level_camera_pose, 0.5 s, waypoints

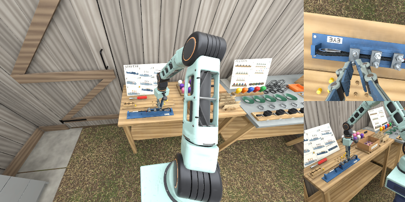R 70 641 556, 0 100 1, -88 0 -47, 16. Base. Camera 725, 0 73 69, 100 0 0
R517660389500600501412500453016 B500500500

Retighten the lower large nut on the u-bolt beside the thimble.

R517656389500600501412500453022
